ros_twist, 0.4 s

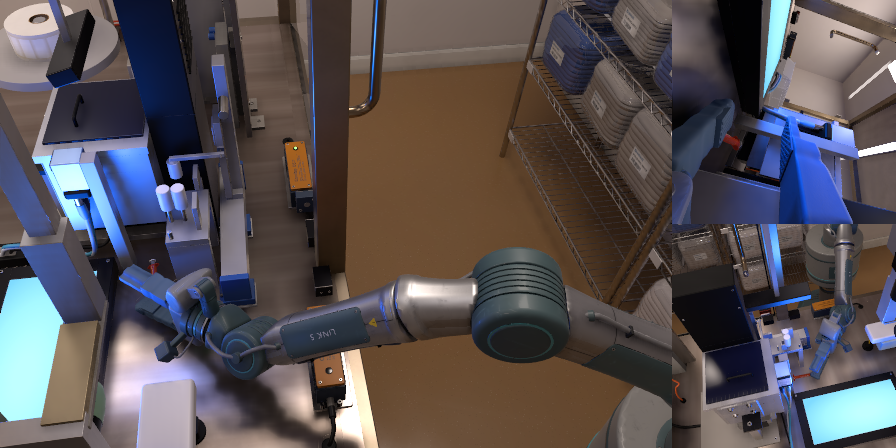R 896 -367 87, 76 -65 -3, 3 -1 100, 60. Camera 660 264 848, -10 -67 -73, -99 14 0

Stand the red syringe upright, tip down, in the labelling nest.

twist: {linear: {x: -0.019, y: 0.038, z: 0.000}, angular: {x: 0.04, y: 0.07, z: 0.14}}
gripper: {position: 0.062}
